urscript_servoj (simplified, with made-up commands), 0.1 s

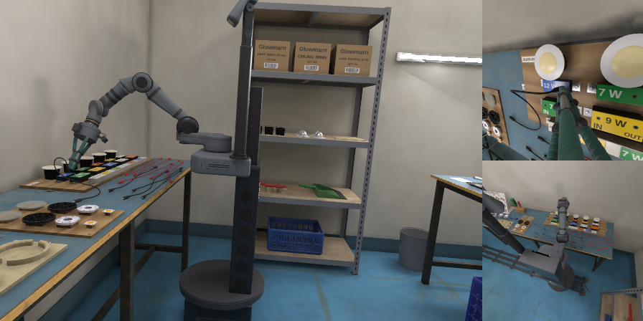R joints 8 -22 41 92 32 44 -70, 665 218 820, 18 47 -86, 67 -70 -25, 2. Torso joints 635. Base. Camera -154 1601 1124, 6 -99 -16, -100 -7 6
servoj([0.1329, -0.3756, 0.7110, 1.6023, 0.5579, 0.7621, -1.2283])
rq_move(251)
set_torso([0.635])
set_base([0.000, 0.000, 0.0000])

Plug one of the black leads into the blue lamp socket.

servoj([0.1339, -0.3761, 0.7113, 1.6022, 0.5588, 0.7626, -1.2300])
rq_move(255)
set_base([0.000, 0.000, 0.0001])
